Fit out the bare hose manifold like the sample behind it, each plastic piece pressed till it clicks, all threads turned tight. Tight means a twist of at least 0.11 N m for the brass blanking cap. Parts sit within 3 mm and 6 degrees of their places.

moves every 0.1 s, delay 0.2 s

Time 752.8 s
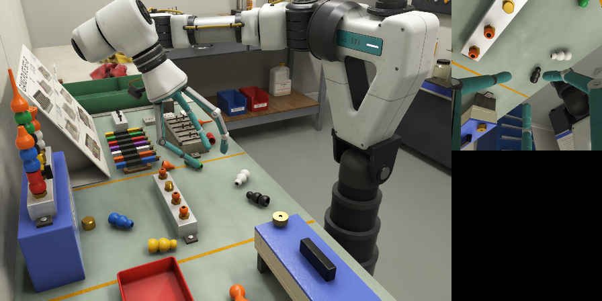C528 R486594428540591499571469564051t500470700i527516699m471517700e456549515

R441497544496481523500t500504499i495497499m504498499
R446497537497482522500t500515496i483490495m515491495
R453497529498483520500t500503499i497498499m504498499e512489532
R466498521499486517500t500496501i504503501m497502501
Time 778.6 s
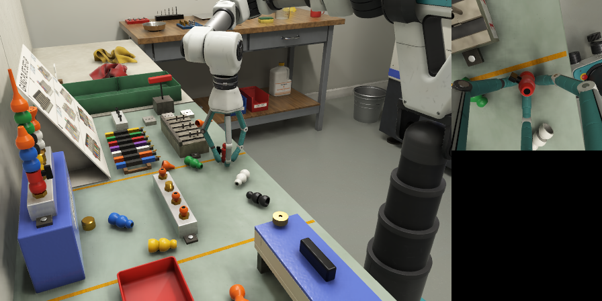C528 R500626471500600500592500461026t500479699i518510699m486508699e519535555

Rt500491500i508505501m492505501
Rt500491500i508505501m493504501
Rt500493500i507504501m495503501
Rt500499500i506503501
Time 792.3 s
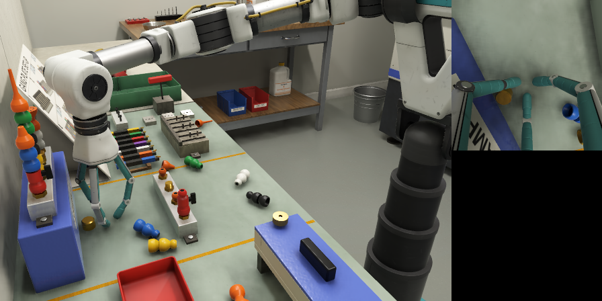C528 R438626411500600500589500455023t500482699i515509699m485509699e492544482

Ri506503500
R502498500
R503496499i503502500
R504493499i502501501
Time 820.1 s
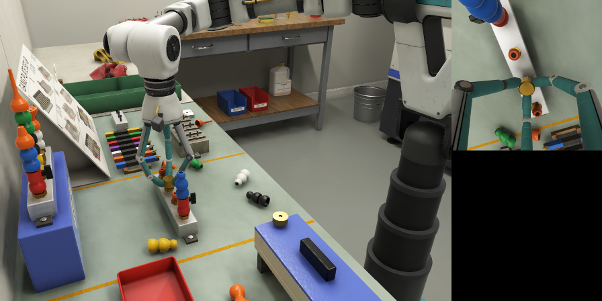C528 R468614429500600500423500564019t500484698i514508699m487508698e494536514

R502500499500584500500
R502500499500584500500
R502500500500584500500
R501500500500584500500e501503502
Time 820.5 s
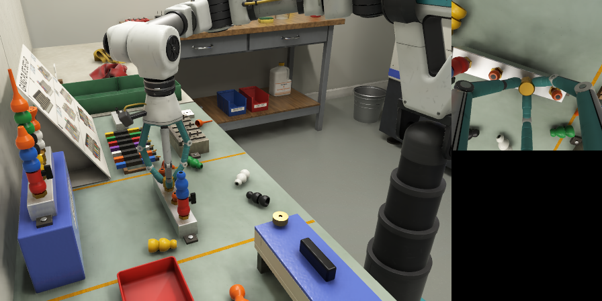C528 R468614429500600500501500600019t500484698i514508699m487508698e494538514

R501500500500584500500
R502500500500584500500
R502500500500584500500
R502500500500584501500
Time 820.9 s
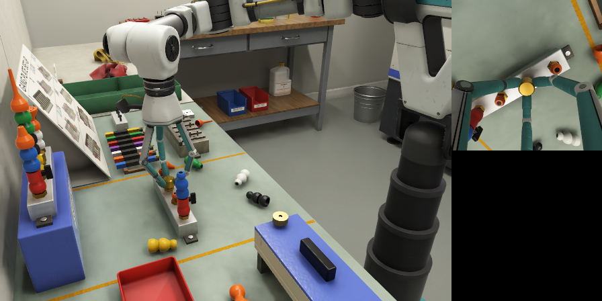C528 R468614429500600500578500563019t500484698i514508699m487508698e495539514

R501500500500584501500
R501499499500584500500
R501499500500584500500
R501499500500580500500
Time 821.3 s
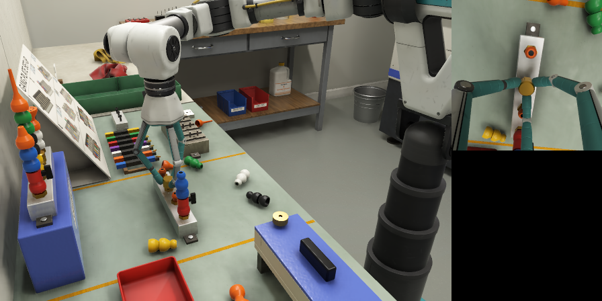C528 R468614429500600500598500479019t500484698i514508699m486508698e495540514

R502499500500560500500e501502502
hold
R502499500500516500500
Rt500522492i467481483m533480483
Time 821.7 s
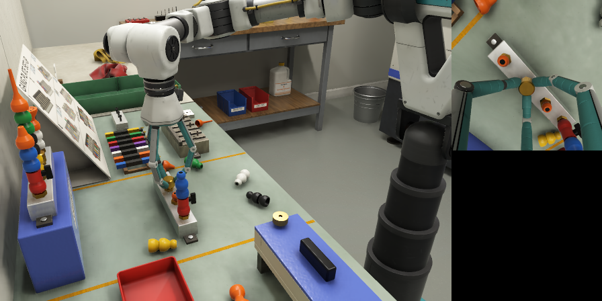C528 R468614429500600500561500421019t500484698i513508699m486508698e495541514

hold
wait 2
Rt500517494i474486488m526485488
Rt500506498i491495497m509495497
Rt500499500i501500500m499500500
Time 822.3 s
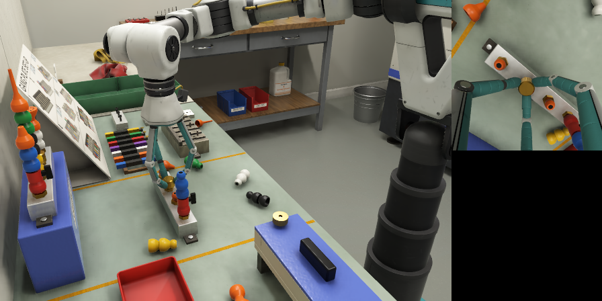C528 R468614429500600500557500418021t500483698i514508699m485508699e495541514

R501500500t500499500i501501500m499501500
Rt500498500i501501500m499501500
Rt500498500i502501500m499501500
Rt500496500i503502500m497501500
Rt500498500i503501500
Ri503502500m497501500
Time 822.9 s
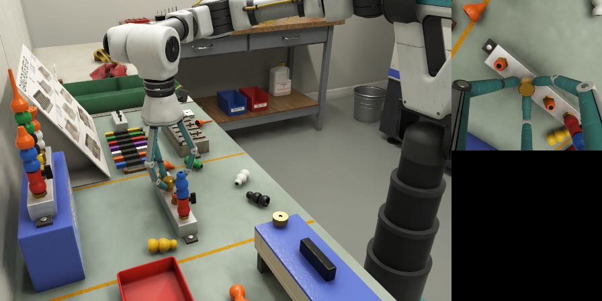C528 R468615429500600500557500418027t500480698i517510699m483510699e495541514

Rt500499500i503501500m498502500
R502498499500496500500t500498501
R502498499500475500500i501501500
R502498499500451500500t500498501
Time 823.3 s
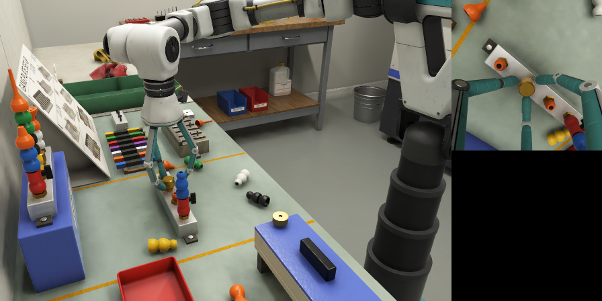C528 R468615429500600500557500418033t500478699i520511699m480512699e495541514

R501499500500432500500
R501499500500422500500i501500500
R501499500500418500500
R502499500500417500500
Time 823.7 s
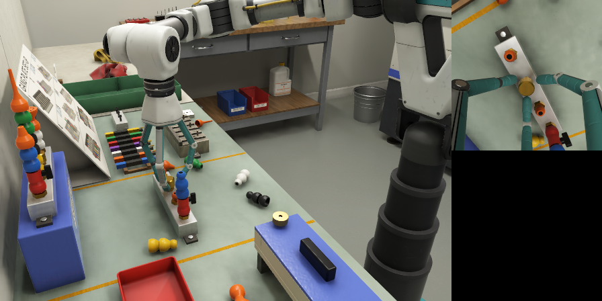C528 R468614429500600500593500464035t500476699i521512699m480512699e495541514

R502499500500416500500
R502498499500416500500
R501498499500416500500e499493501
R501498499500416500500
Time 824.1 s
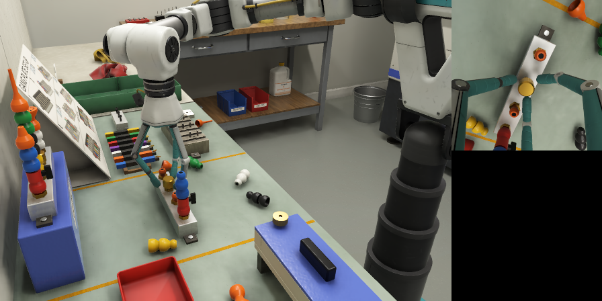C528 R468615429500600500587500549036t500476699i521512699m480512699e495540514

R501499500500416500500
R501499500500416500500
R502499500500416500500
R502498499500416500500
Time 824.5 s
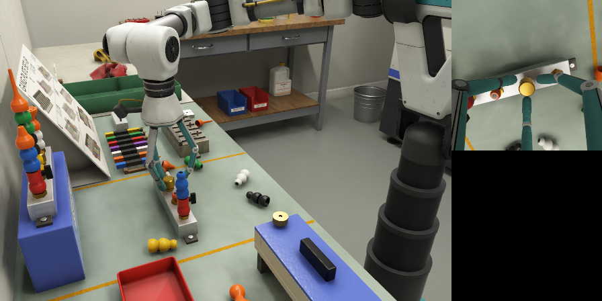C528 R468615429500600501517499599036t500476699i521512699m480512699e494538514

R502499500500416500500
R501499500500416500500
R501499500500416500500
R501499500500416500500e499494500
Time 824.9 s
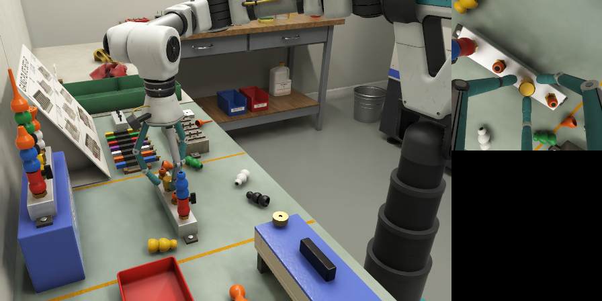C528 R468615429500600500434499575036t500476699i521512699m480512699e494537514

R502498499500416500500
R501498499500416500500
R501499500500416500500
R501499500501420500500t500503500i498499500m501499500
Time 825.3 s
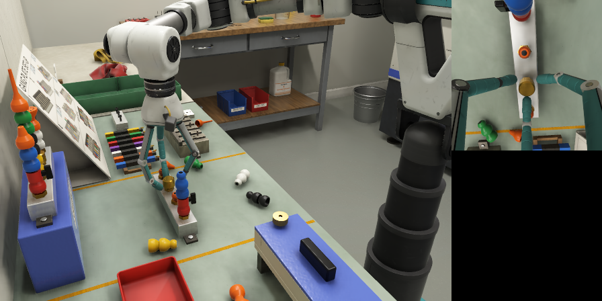C528 R468615429499600500400499496036t500476699i521512699m480512699e494535514

R502499500501441500500t500505500i493497500m503498500
R502498499501465500500t500505500i496498500
Rt500505500i497498500m503498500
Rt500504500i497498500m503498500
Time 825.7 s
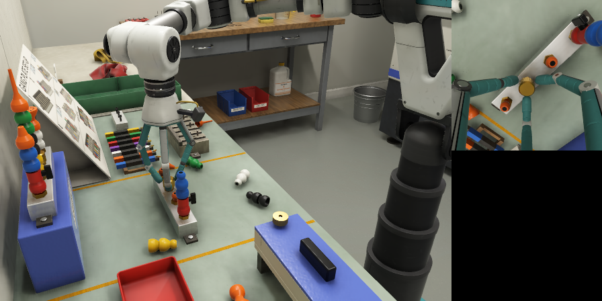C528 R468615429500600500426500432027t500480699i516510699m482510699e494535514

R501499500m503498501
Rt500499500m503498501
Rt500510497i489494496m511494496
Rt500521492i477487490m523487489
Rt500525490i472483486m528484486
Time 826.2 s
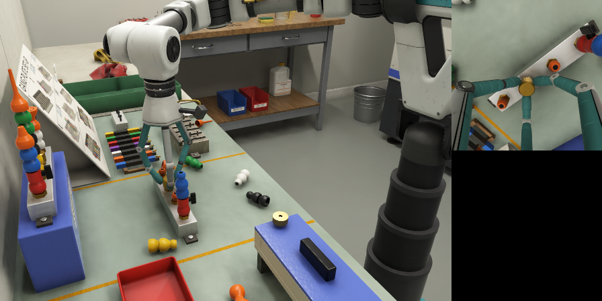C528 R468614429500600500430500429024t500482700i516509700m484509700e494535514

R501498500500504500500t500519493i477486490m521488490
R501498499499524500500
R501498499499548500500m521487491
R501498499500568500500
